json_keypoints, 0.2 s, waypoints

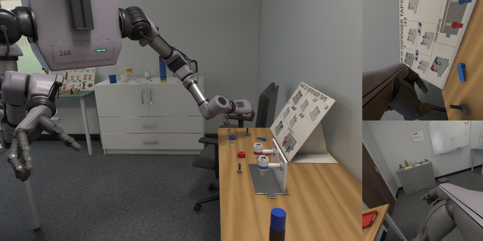R 455 -211 289, 68 29 -67, 38 -93 -2, 96, tips 15 -12 123, 26 105 124, 5 106 125, -16 106 122, -40 102 103. L 163 749 111, -37 68 -64, -66 -67 -34, 10, tips 15 -28 124, 22 -64 125, 5 -43 74, -11 -40 66, -27 -37 60. Base. Camera 1054 -288 525, -78 55 -30, 58 81 -5
{"right": {"points": [373.4, -246.2, 369.6, 433.7, -157.2, 290.9, 477.2, -264.7, 288.1], "thumb": [15.0, -12.0, 123.1], "index": [25.9, 105.4, 124.4], "middle": [5.0, 106.3, 125.3], "ring": [-16.1, 106.2, 121.7], "little": [-39.7, 102.0, 103.2]}, "left": {"points": [207.1, 668.1, 187.3, 153.0, 739.2, 105.9, 172.8, 759.7, 116.2], "thumb": [14.6, -28.5, 124.2], "index": [22.0, -64.2, 125.1], "middle": [5.0, -43.3, 74.2], "ring": [-11.3, -39.8, 66.2], "little": [-27.0, -37.2, 59.6]}, "base": [0.0, 0.0, 0.000]}

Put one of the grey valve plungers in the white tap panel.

{"right": {"points": [373.4, -246.5, 369.6, 433.7, -157.5, 290.8, 477.2, -265.0, 288.1]}, "left": {"points": [207.6, 661.9, 170.8, 153.3, 733.0, 89.4, 173.1, 753.3, 99.6], "thumb": [14.6, -28.6, 124.2], "index": [21.9, -64.4, 125.2], "middle": [5.0, -43.3, 73.8], "ring": [-11.3, -39.8, 66.6], "little": [-27.1, -37.1, 59.7]}, "base": [-0.1, 0.4, 0.000]}
